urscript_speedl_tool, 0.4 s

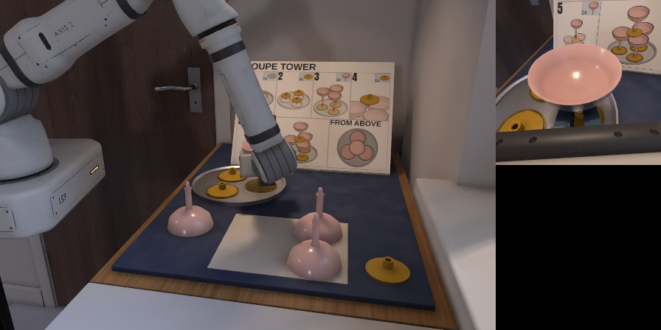R 25 357 926, -8 41 91, 100 0 9, 11. Camera 422, -1 35 94, 100 2 0

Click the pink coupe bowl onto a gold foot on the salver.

speedl(in_tool([0.026, 0.001, -0.011, 0.00, 0.00, 0.00]), a=5)
rq_move(239)
